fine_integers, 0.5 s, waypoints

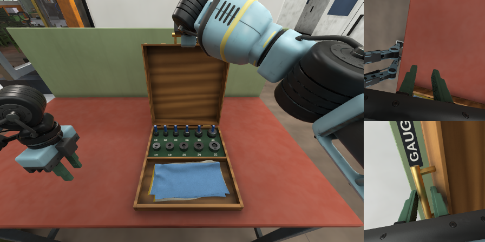R 788 -22 423, 93 0 -37, -37 0 -93, 26. L 370 312 160, -9 -1 -100, 100 2 -9, 29. Base. Head 0 41. Camera 174 0 518, 75 0 -66, 0 -100 0
78762,-2155,42309,-14872,14847,-10038,2552,36953,31230,15992,-21548,-21996,1102,2936,0,0,0,-6,7203

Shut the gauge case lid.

78803,-2157,42355,-14934,14813,-10113,184,36946,31228,15997,-21548,-21997,1102,2936,10,-11,0,14,7199
